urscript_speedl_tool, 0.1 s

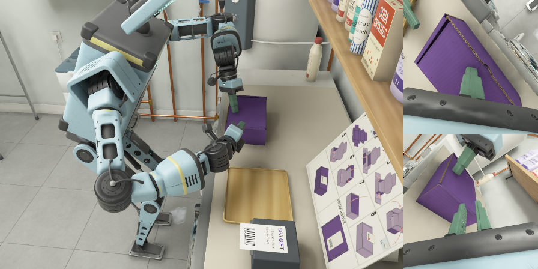R 117 668 902, 43 13 89, 35 -94 -3, 18. L 110 686 1047, 18 93 -33, -40 38 83, 0. Base. Camera 1631, -2 61 79, 100 3 0

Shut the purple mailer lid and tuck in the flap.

speedl(in_tool([0.000, 0.000, 0.000, 0.00, 0.00, 0.00]), a=5) # right
rq_move(213) # right
speedl(in_tool([0.000, 0.000, 0.000, 0.00, 0.00, 0.00]), a=5) # left
rq_move(254) # left
set_base([0.000, 0.000, 0.00])
